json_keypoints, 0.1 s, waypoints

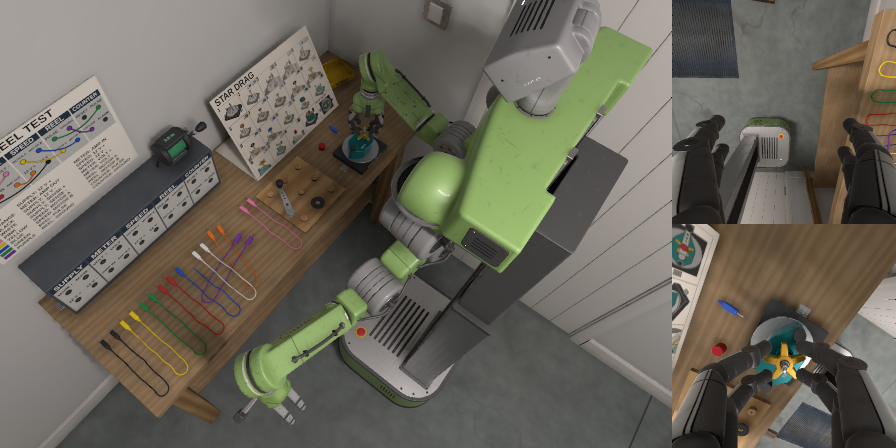R 471 -228 113, 1 0 -100, -85 -53 0, 26, tips 19 -21 147, 18 21 147, -18 22 147, -18 -22 146. L 151 567 190, 1 -1 -100, 100 0 1, 126, tips 18 74 147, 18 -74 147, -18 -74 147, -18 74 147. Base. Camera -26 639 1309, 26 -39 -88, -79 -62 4
{"right": {"points": [470.1, -228.1, 233.0, 490.1, -216.3, 113.1, 451.4, -240.4, 112.9], "thumb": [19.0, -20.8, 146.7], "index": [18.4, 20.7, 146.7], "middle": [-18.4, 21.6, 146.7], "ring": [-18.4, -22.0, 146.3]}, "left": {"points": [150.2, 567.3, 310.0, 224.1, 566.7, 190.5, 78.0, 566.5, 189.4], "thumb": [18.4, 74.0, 146.6], "index": [18.4, -74.1, 146.5], "middle": [-18.4, -74.1, 146.5], "ring": [-18.4, 74.1, 146.5]}, "base": [0.0, 0.0, 0.000]}

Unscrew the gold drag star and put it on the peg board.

{"right": {"points": [459.5, -229.3, 232.9, 481.2, -237.9, 113.0, 438.6, -221.8, 112.8], "thumb": [19.0, -19.6, 146.4], "index": [18.4, 20.9, 146.7], "middle": [-18.4, 21.3, 146.7], "ring": [-18.4, -22.3, 146.4]}, "left": {"points": [150.8, 566.4, 310.0, 223.7, 565.6, 189.9, 77.6, 566.8, 190.1]}, "base": [0.5, -0.3, 0.000]}
